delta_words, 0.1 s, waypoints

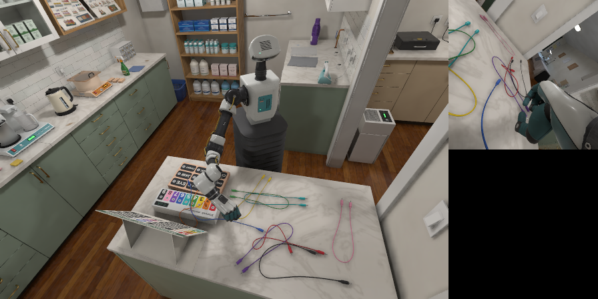R -51 912 506, 9 94 -33, 86 -24 -45, 6, tips 18 32 106, 18 62 108, 6 44 74, -10 40 66, -21 39 59. Base. Camera 1898, -6 68 73, 100 9 0

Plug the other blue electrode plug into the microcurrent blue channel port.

R right 13 down 14 near 10 tipaway 7 cw 13 tipright 1 open 1t500499500i500500500m500500500r500500500l500500500 B500500500
